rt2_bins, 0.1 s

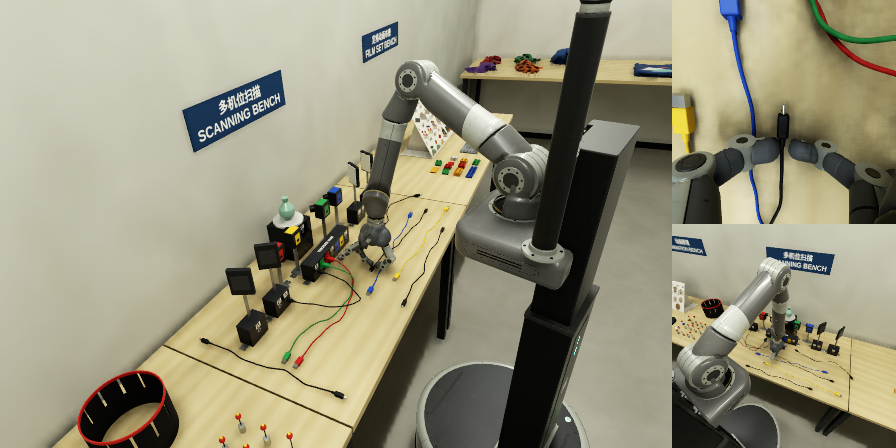R 505 66 3, 1 9 -100, 98 19 2, 8, tips 0 -16 157, 30 125 157, 0 15 160, -30 124 157. Base. Camera -272 1027 956, 60 -60 -52, -74 -67 -8

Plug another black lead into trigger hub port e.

0 128 128 128 128 128 128 254 128 128 128 128 128 128 128 127 128 128 128 128 128 128 128
